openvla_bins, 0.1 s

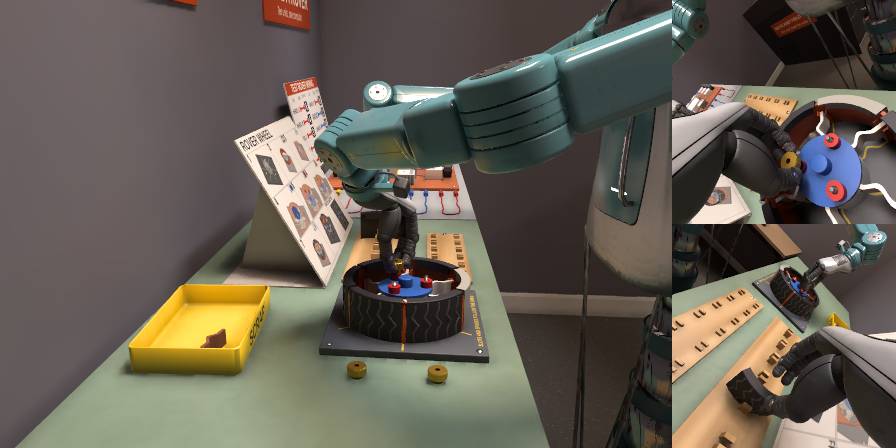R 99 -62 1276, 2 96 27, -14 27 -95, 24, tips 15 27 125, 24 66 125, 7 66 125. L 91 57 909, 2 96 28, -58 23 -78, 17, tips 16 -32 124, 24 -64 125, 7 -64 125. Base. Camera 387, -2 -96 -27

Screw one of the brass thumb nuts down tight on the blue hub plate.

128 128 128 128 128 128 63 128 128 128 128 128 128 128 128 128 128 128 128 129 168 140 4 128 128 128 128 128 128 128 128 128 128 128 128
